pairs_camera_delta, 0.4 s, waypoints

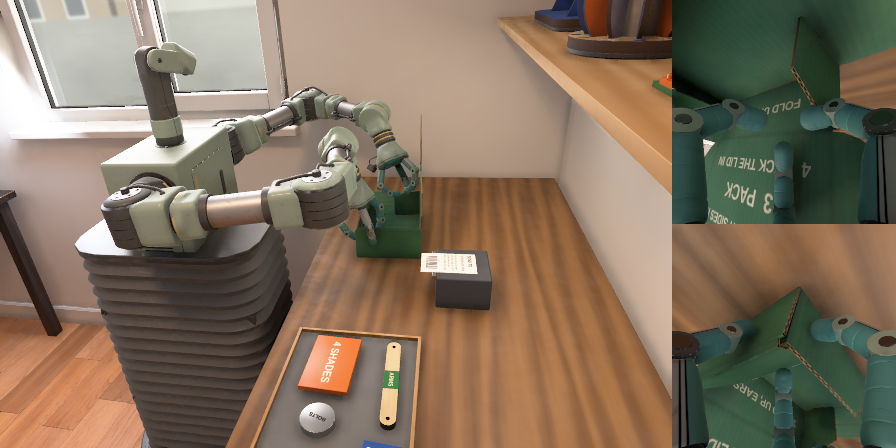R 82 25 1182, 32 86 40, -20 -35 91, 58, tips 0 -38 145, 32 16 141, -33 18 146. L 197 -86 1311, 36 93 -9, 38 -6 92, 32, tips 0 24 133, 21 -12 133, -20 -12 133. Base. Camera 622, -7 -89 -46

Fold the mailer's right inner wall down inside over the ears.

R: position x=-1 y=+27 z=+8 rotation rx=-0.5 ry=-0.6 rz=+1.3 grip=-20 thumb thumb_x=+0 thumb_y=+4 thumb_z=-2 index index_x=-6 index_y=-1 index_z=-2 middle middle_x=+4 middle_y=-2 middle_z=-1 | L: position x=+0 y=+8 z=+4 rotation rx=-0.6 ry=-0.5 rz=+1.0 grip=+4 thumb thumb_x=+0 thumb_y=+7 thumb_z=+4 index index_x=+0 index_y=+0 index_z=-1 middle middle_x=+0 middle_y=+0 middle_z=+0 | base forward=+0 left=+0 turn_left=+0.0
